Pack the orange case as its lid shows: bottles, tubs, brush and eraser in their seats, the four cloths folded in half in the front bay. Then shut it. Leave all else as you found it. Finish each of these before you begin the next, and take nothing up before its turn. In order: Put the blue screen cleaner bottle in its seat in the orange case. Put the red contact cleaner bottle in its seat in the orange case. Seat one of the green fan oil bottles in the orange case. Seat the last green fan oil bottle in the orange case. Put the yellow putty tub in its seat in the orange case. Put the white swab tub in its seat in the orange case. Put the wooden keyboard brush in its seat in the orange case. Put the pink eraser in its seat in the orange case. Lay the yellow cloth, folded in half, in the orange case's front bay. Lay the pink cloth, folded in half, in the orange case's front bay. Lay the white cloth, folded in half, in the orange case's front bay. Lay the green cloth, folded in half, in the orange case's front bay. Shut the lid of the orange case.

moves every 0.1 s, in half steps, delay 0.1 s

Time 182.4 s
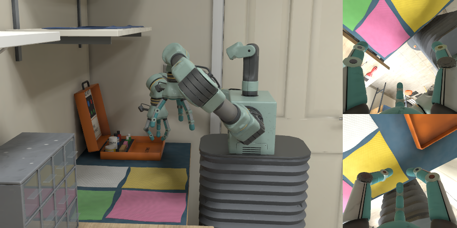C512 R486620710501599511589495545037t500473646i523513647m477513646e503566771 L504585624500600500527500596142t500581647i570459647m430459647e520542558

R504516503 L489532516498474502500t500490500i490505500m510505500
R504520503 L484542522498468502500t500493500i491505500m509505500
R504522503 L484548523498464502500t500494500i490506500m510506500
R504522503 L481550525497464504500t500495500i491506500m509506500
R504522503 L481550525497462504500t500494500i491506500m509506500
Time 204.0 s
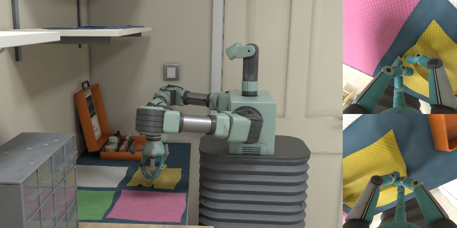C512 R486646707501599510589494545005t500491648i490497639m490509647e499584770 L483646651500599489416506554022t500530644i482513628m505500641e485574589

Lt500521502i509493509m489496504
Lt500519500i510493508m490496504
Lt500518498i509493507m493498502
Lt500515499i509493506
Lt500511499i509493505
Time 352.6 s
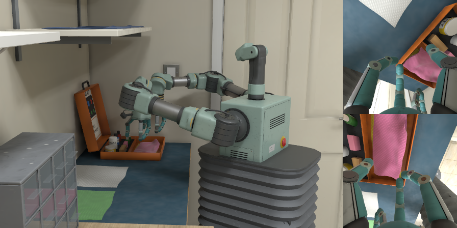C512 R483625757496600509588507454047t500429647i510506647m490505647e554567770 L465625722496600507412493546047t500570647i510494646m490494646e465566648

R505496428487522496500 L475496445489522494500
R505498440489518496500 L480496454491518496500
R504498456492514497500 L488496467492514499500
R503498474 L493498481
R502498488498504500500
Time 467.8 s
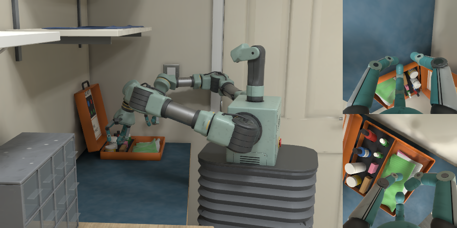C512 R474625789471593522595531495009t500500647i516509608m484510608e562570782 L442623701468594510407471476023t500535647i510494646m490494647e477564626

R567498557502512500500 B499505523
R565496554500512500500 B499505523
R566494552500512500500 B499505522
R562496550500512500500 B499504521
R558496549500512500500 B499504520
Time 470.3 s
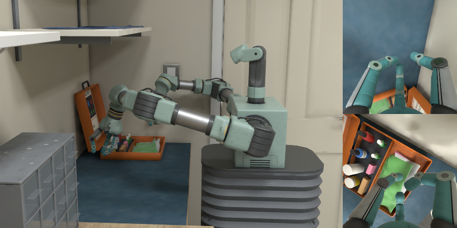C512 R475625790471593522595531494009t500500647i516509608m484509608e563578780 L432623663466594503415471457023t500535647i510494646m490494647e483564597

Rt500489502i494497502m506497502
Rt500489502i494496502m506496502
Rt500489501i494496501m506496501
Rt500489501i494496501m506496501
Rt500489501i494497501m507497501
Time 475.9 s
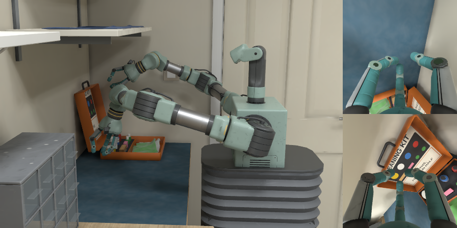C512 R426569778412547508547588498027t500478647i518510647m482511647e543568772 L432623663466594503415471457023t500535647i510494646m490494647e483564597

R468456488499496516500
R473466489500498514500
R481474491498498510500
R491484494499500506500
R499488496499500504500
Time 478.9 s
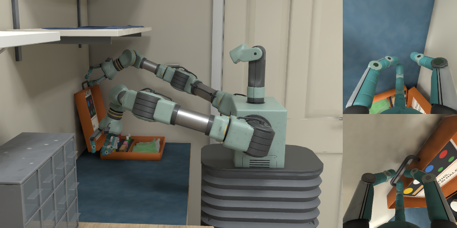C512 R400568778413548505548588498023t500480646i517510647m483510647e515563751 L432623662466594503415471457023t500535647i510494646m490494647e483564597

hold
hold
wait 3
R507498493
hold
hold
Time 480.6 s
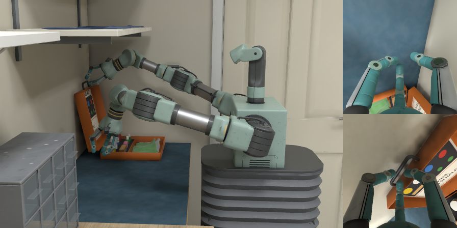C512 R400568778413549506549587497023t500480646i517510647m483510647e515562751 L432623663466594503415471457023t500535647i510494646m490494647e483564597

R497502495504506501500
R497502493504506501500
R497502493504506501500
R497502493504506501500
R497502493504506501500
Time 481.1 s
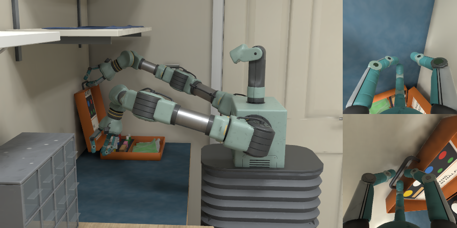C512 R398569778413548510548587497023t500480646i517510647m483510647e514563750 L432623663466594503415471457023t500535647i510494646m490494647e483564597

R497502495502506500500
R497502495502506500500
R497502495502506500500
R497502495504506501500
R499500496
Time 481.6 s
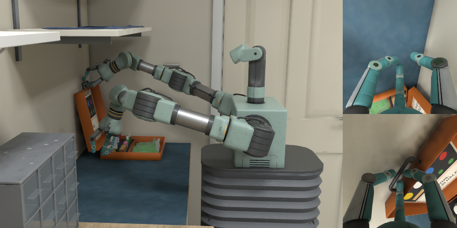C512 R396570778414548515548588497023t500480646i517510647m483510647e512563748 L432623663466594503415471457023t500535647i510494646m490494647e483564597

R501500496502504500500
hold
hold
R505496495
hold
hold
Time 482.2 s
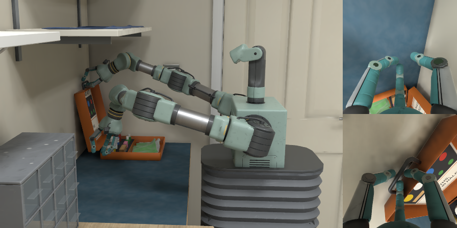C512 R396570778414548517548588497023t500480646i517510647m483510647e511563747 L432623663466594503415471457023t500535647i510494646m490494647e483564597

hold
Rt500504500i496497500m504497500
hold
Rt500504500i496498500m504498500
Ri496498498m504498498
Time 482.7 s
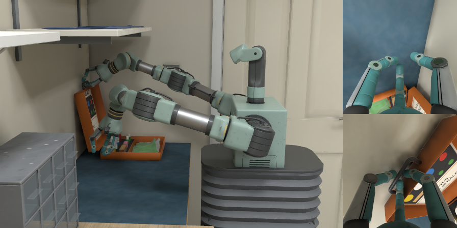C512 R396570778414548517548588497017t500484646i515508647m486508647e511563747 L432623663466594503415471457023t500535647i510494646m490494647e483564597

R505496495502500500500t500506497i490494495m509495495
Rt500510494i485491491m514492491
Rt500510495i488492493m512492493
R507496493i493492495m508492495
Rt500510495
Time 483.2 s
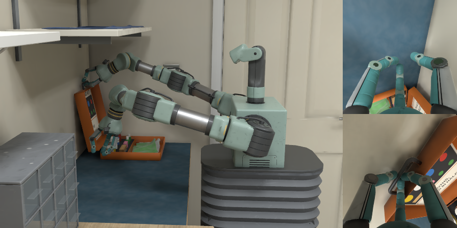C512 R395570778414548517548588497007t500486645i507507644m493507644e511563747 L432623663466594503414471457023t500535647i510494646m490494647e483564597

Rt500511495i495491496m505492496
hold
Rt500510496i496491497m504492497
Rt500509496i497492497m503492497
Ri498492497m502492497
Rt500508496i499493498m501493498
Rt500507497i501494499m499494499
Rt500506497i502494499
Ri503494499m498495499
Ri502495499
R507494493t500506497
Rt500508496i501494499m499494499
Rt500510495i500493498m500493498
Rt500511495i499492498m501492498
Rt500510495
Rt500509495
Rt500508496i500492498m500492498
R511492494
R516492493
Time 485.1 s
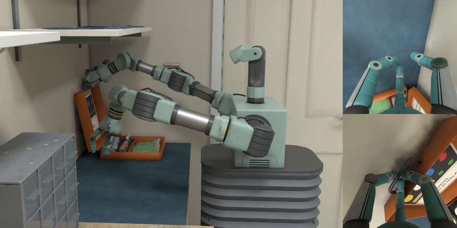C512 R395570778414548517548588497008t500485646i508507645m492506645e511563748 L432623663466594503415471457023t500535647i510494646m490494647e483564597

R524488492
R532486491500500502500i501493499m500493499
R542484491
R550484493
R554484491500498502500
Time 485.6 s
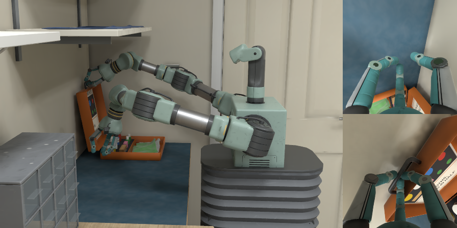C512 R399569778414548518548588497008t500485646i509507645m492506645e517563753 L432623663466594503414471457023t500535647i510494646m490494647e483564597

R556484492499498504500t500507496m499493498
R554484491t500507497i501494499
R554486491499498504500t500506497m499494499
R554488491t500508496m500494498
R554488491498496502500
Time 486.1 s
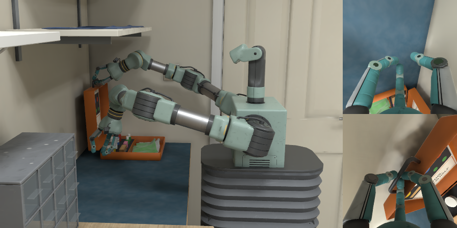C512 R409567777413546517546589497009t500486645i509507645m491507645e528563763 L432623663466594503415471457023t500535647i510494646m490494647e483564597

R554490491500496502500
R554492491i500492498m500492498
R554492491499498504500t500509496
R554494491i499491497m501491497
R554494491499498504500t500508496
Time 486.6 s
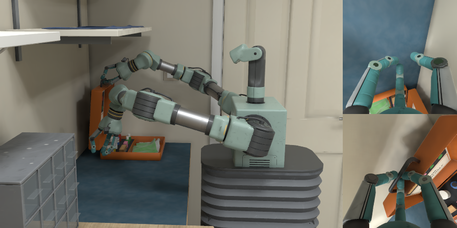C512 R420567776412545515545589497008t500486645i509508646m491507645e538565769 L432623663466594503414471457023t500535647i510494646m490494647e483564596

R554496491500496502500t500507497
R554498491500496502500
R556498492
R556500492499498504500
R554500491t500506497i500492498m500492498e544516518
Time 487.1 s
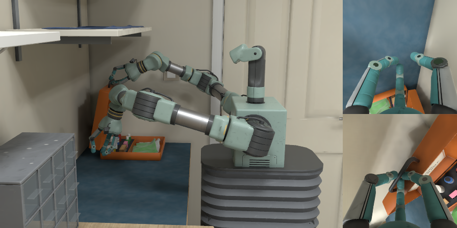C512 R430567776411543513543590497008t500487645i509508645m491507645e548569774 L432623663466594503414471457023t500535647i510494646m490494647e483564596

R554502491499498504500e544514516
R552502491
R548502492500496502500
R542502491
R532500491
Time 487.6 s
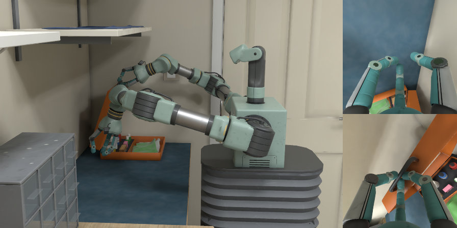C512 R440570775410541512541591497009t500487644i509508646m491508646e559573778 L432623663466594503415471457023t500535647i510494646m490494647e483564596

R523496494
R515494495t500505498
hold
Rm501491497
hold
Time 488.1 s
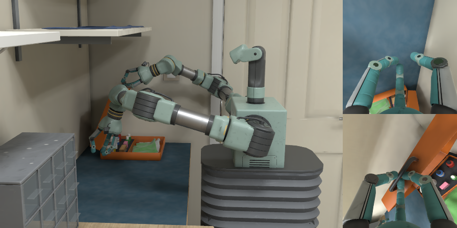C512 R444571775410541511541591497009t500487645i509508646m491508646e561574779 L432623663466594503415471457023t500535647i510494646m490494647e483564596

hold
R509494495
R513496494
R519498495
R525500494
R532502493
R538506495498500500500
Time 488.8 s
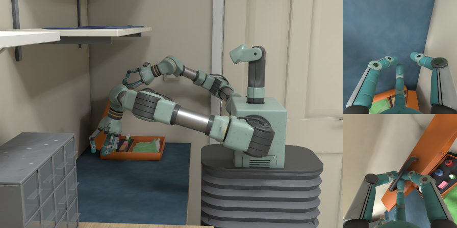C512 R446571775409541511541591498009t500487645i509508646m491508646e563575779 L432623663466594503414471457023t500535647i510494646m490494647e483564596

R544508494498498498500
R550512493
R552514493
R552516493500500498500
R552518493
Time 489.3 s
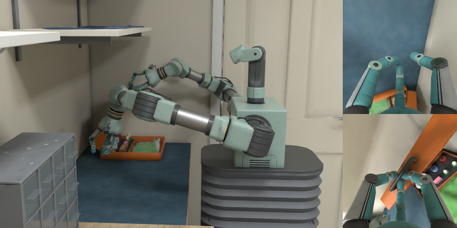C512 R454575774410542510542591497009t500487645i509508646m491508646e571580781 L432623663466594503414471457023t500535647i510494646m490494647e483564596

R552520493499498496500
R552520493m501492497
R550522493t500503499i495494496m504495496
R550524493
R550524493500500498500
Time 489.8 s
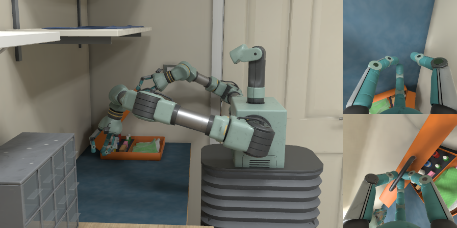C512 R463580774410543509543590497009t500487645i509508646m491508646e578584782 L432623663466594503414471457023t500535647i510494646m490494647e483564596

R550526495501500496500t500504499i495494496m504494497
R548528494
R546530494499498496500
R543532496
R541532495i498495498m502495498
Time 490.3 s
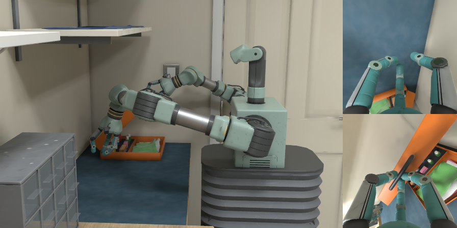C512 R472586773411545509545589497008t500486646i508508645m493508645e587589781 L432623663466594503415471457023t500535647i510494646m490494647e483564597

R541534495i499495499
R540536495499500496500m501495499e532530493
R538538495t500504498i500495499e530528493
R536538494m500495499
R535540496501498496500i501496499
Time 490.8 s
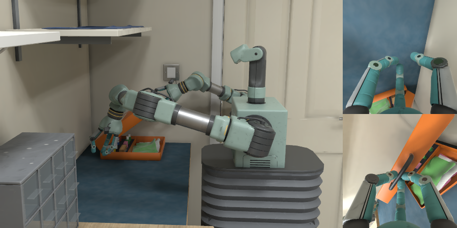C512 R480594772412546508546589497008t500486646i508508645m492508645e595595780 L432623663466594503415471457023t500535647i510494646m490494647e483564597

R533540496t500503499i501496500m499496500
R533540496m499496499
R531542495498498498500
R529542495
R529542495498500498500i502496500m499496500
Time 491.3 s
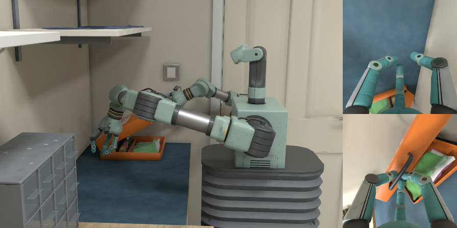C512 R486603772413548508548588497009t500486646i509508646m492508645e603600778 L432623663466594503415471457023t500535647i510494646m490494647e483564597

R527544495499500496500t500502500i500497499m500497500
R527544495
R525544496m499497499e527522486
R523544496500498498500t500501499i501498500m498498500
R523544496500498498500i502498500
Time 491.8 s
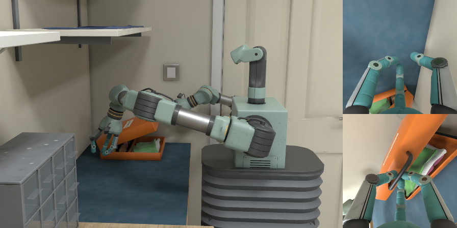C512 R492614772414550507550587496009t500485647i509508646m492508645e611604774 L432623663466594503414471457023t500535647i510494646m490494647e483564597

R521546496m497498500
R521546498t500501500
R519546497498500498500t500502499i500497499m500497499
R517546497t500503499i498496499m502496499
R515544497498498498500t500504498i497496498
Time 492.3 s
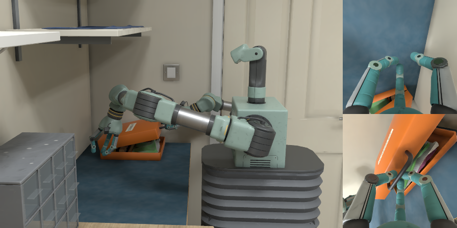C512 R496623771414551506551586497011t500485646i509508646m490508645e615607772 L432623663466594503415471457023t500535647i510494646m490494647e483564597

R515540497
R511532498500500498500e505512495
R509526497500500498500t500503499i498497499e503510496
R507518497i499497499m501497499e500508498
R505510497t500502499e498504500
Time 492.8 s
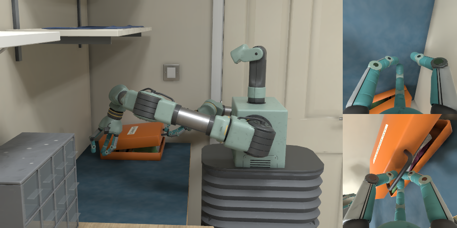C512 R498632771415552505552585496009t500486646i509507646m491508646e618609770 L432623663466594503415471457023t500535647i510494646m490494647e483564597

R505504497
Ri500498499m500498499
Rt500502500
hold
Rt500503499i498497499m501497499
Ri499497499
Rt500502499
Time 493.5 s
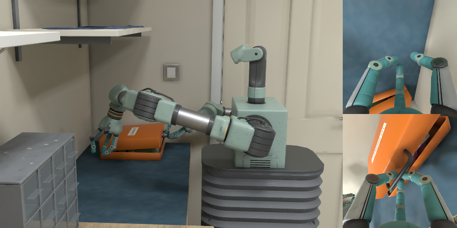C512 R498634771415553505552585496010t500485646i509508646m491508646e618610770 L432623663466594503415471457023t500535647i510494646m490494647e483564597

R502496498t500501500i500498500m500498500
R502498498i501498500m499498500
R502502498500500498500
R502506498
R505508497t500501499m499498500
R505510497
R505510497
R504510499i501499500
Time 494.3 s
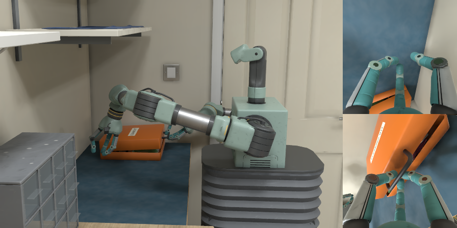C512 R498636771416553505553585496010t500485646i510508646m490508646e618610769 L432623663466594503415471457023t500535647i510494646m490494647e483564597

R504508499t500501500
R504508499i501498500
R505508497
R503508496
R503506496
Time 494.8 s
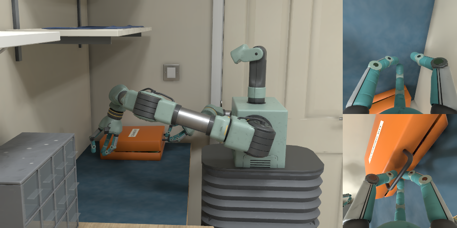C512 R499639771416553505553585496011t500485647i510508646m490508646e619611769 L432623663466594503415471457023t500535647i510494646m490494647e483564597

R502504498
R502504498
R502504498
R502504498
R502502498i501499500
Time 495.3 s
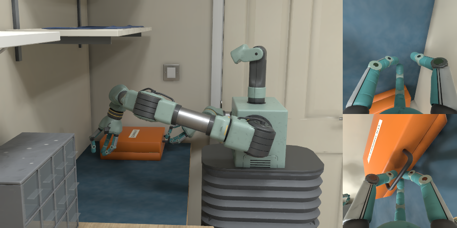C512 R499641771416553505553585496011t500485647i510508646m490508646e619611769 L432623663466594503415471457023t500535647i510494646m490494647e483564597

R504502499
R505504497m499499500
R505504497
R502504498
R502504498i501500500m499501500
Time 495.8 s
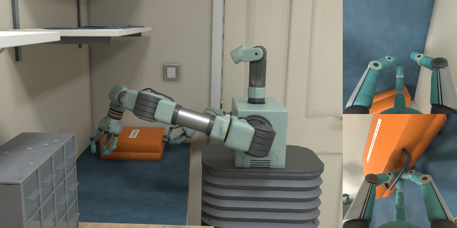C512 R499642771415553505553585496012t500484647i511507646m489506646e619612768 L432623662466594503415471457023t500535647i510494646m490494647e483564597

R502504498t500503499
hold
Rt500504498
Rt500505498
R502496498t500506498
hold
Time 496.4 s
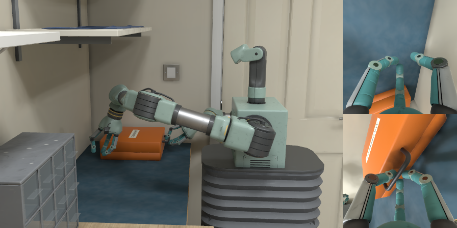C512 R499642771415553505553585496014t500483647i512507646m488507646e619612768 L432623662466594503415471457023t500535647i510494646m490494647e483564597

Rt500506498
Rt500506497
hold
Rt500500497i506503500m494503500 Lt500493500i515491500m485491500
Rt500490498i513507500m487507500 L507496497t500502500i522487500m478487500
Rt500484498i519511500m481511500 L513494498t500512500i527484500m472484500
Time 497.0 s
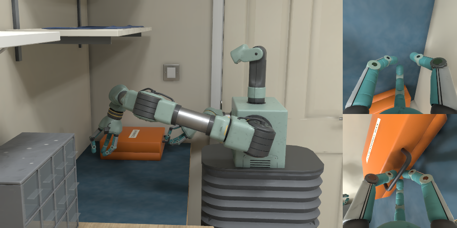C512 R499642771416553505553585496017t500483646i514508646m486508646e619612769 L432623663466594503415471457030t500532647i516491647m484491647e483564597

R507494497t500469498i523513500m477513500 L519492497t500522500i527485500m473485500
R507492497t500469500i524514500m476514500 L525492496t500526500i526485500m474485500
R511490496t500470501i525515500m475514500 L529492495t500523499i525485499m475486499
R517486497t500473502i525515500m475514500 L533492496t500526499i524486499m475486499
R527482497t500473501i525515500m475514500 L533490498t500522500i518490500m481489499
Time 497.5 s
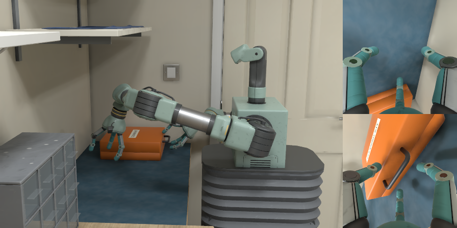C512 R500642771416553505553585496103t500439646i551530647m449529647e621611768 L437622662466594503415471457120t500567647i559466647m441466647e483562595

R535476496t500480501i518510500 L535490498t500512500i512493499m488493499
R541472495i512507499m488507499 L535490498t500505500i505497500
R544466494t500496500 L535490496t500503499i502499500
R542460493t500498500 L535490496t500502499
R536454492500500498500 L535490498
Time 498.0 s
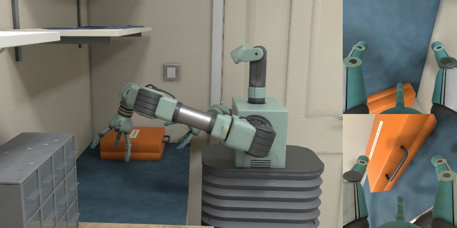C512 R507637770416553505553585496142t500419647i571541647m429541646e626610765 L443621662466594503415470457142t500582647i571459647m429459646e483560593

R528450491499500492500 L535490498t500499500
R522446490500500486500 L533490498
R517444487499500484500 L533490498
R515442486499500484500e485462518 L533490498
R513442486499498484500e480466519 L535490498
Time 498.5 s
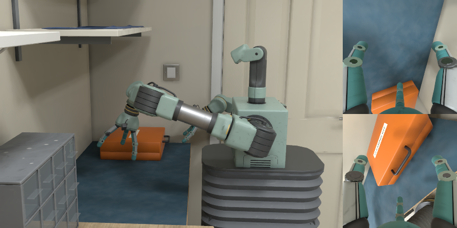C512 R512627769420559505559580496142t500417647i571541646m429541646e630603764 L449619662466594503415470457142t500582646i571459647m429459646e484558592

R512442488500498486500 L535490496
R512442488500500486500 L535492496
R512442488500500486500 L533492496
R512444488499500486500 L533492498
R510450490498500487500 L529490497
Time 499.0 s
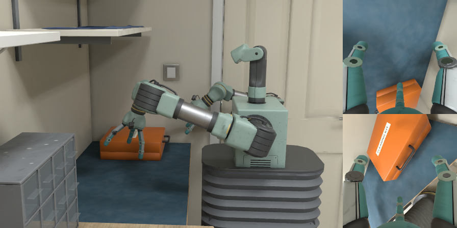C512 R515616767426568505567574496142t500417647i571541646m429541646e626596768 L456618662466594503415471457142t500582646i571459647m429459646e484556590

R510460492500500490500 L525492498
R507472493 L518494499
R505482495501500496500
hold
hold
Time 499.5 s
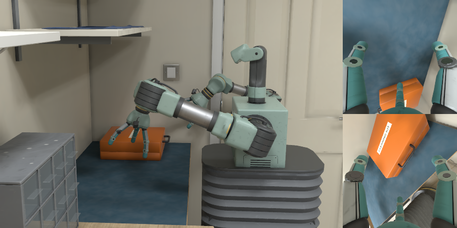C512 R516610766431572505572570496142t500417647i571541646m429541646e623591770 L459617662466594503415471457142t500582646i571459647m429459646e485555590

hold
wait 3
R498498502
hold
R498498502
hold
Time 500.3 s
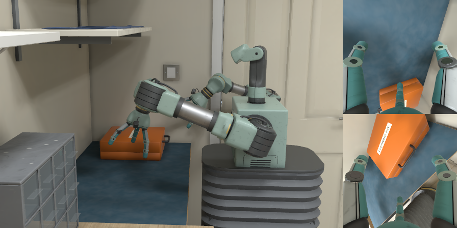C512 R516610766431572505572569496142t500417647i571541646m429541646e623591770 L459617662466594503415471457142t500582646i571459647m429459646e485555590

L503496496
hold
hold
hold
hold
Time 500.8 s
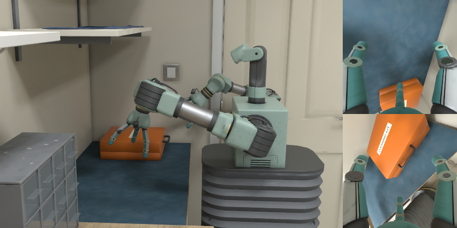C512 R515610766431572505572569496142t500417647i571541646m429541646e622591770 L460617662466594503415471457142t500582646i571459647m429459646e485554590

hold
hold
hold
hold
hold
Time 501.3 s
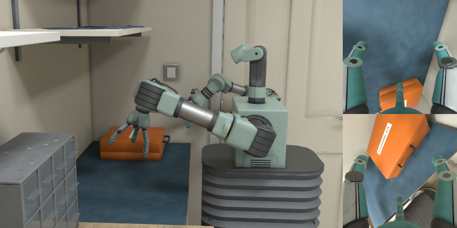C512 R515610766431572505572569496142t500417647i571541646m429541646e622591770 L460617662466594503415471457142t500582646i571459647m429459646e485554590

done
